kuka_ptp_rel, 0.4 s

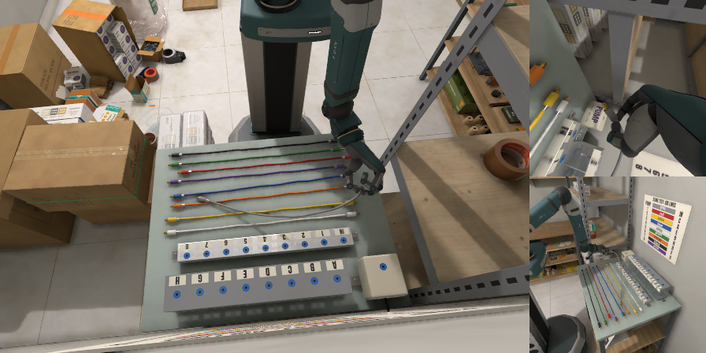R joints -24 53 121 -61 -65, 597 212 125, 81 -24 -53, 33 94 9, 0, tips 18 36 106, 19 54 108, 7 45 63. Torso joints 707. Base. Camera 884 -10 827, -44 -3 -90, -1 100 -3

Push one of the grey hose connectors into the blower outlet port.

PTP_REL {A1 1.09, A2 4.40, A3 -7.62, A4 -2.22, A5 -12.50}
GRIP(0.4)
